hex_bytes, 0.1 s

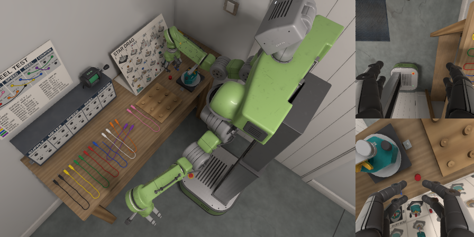R 16 1208 990, 1 100 -1, -89 0 -46, 31, tips 18 -24 147, 18 23 147, -18 23 146, -18 -24 146. L -95 1157 166, 0 100 1, -79 -1 62, 126, tips 18 74 147, 18 -74 147, -18 -74 147, -18 74 147. Base. Camera 1309, 4 88 47, 100 -4 0

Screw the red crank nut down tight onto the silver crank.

7E78238987F9801722C02800800800800800800800800800800800800800800800800800800000800800800800800800800800800800800800800800800
